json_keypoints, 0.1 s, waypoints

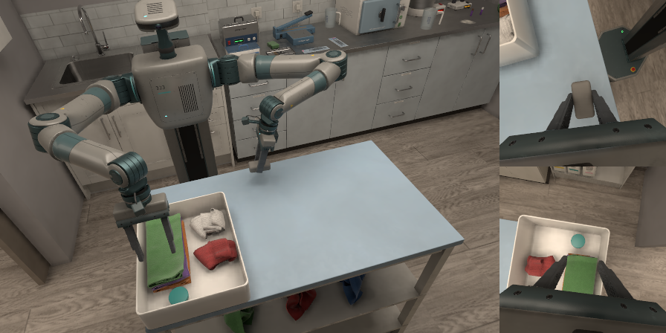R 792 -140 1025, 24 0 -97, 0 -100 0, 76. L 429 251 926, -2 -24 -97, -99 12 -1, 45. Base. Camera 1361 31 1761, -74 15 -66, 26 96 -7
{"right": {"points": [763.1, -140.2, 1141.1, 792.5, -92.3, 1024.7, 792.4, -188.6, 1024.9]}, "left": {"points": [432.3, 279.8, 1042.1, 397.4, 255.1, 925.4, 461.5, 247.3, 925.7]}, "base": [0.0, 0.0, 0.000]}

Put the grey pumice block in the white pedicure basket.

{"right": {"points": [741.7, -152.5, 1156.2, 771.0, -104.8, 1039.7, 771.0, -201.1, 1040.0]}, "left": {"points": [445.9, 275.2, 1066.6, 414.3, 247.1, 950.2, 475.9, 245.0, 950.2]}, "base": [0.0, 0.4, 0.000]}
